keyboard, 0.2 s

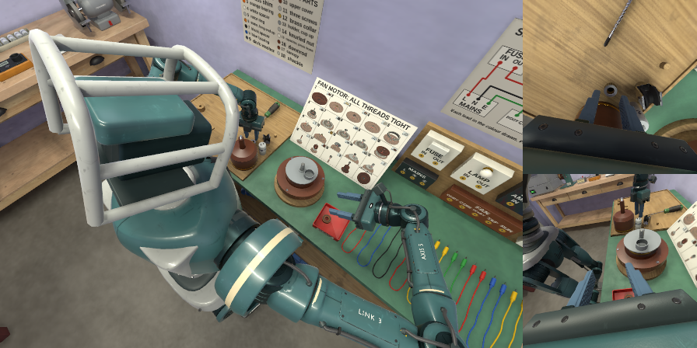R 216 716 322, -74 50 45, 52 0 86, 55. L -69 865 725, 0 100 0, 94 0 -34, 35. Base. Camera 928, -3 85 52, 100 3 0

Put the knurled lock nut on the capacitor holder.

L> f10 s1
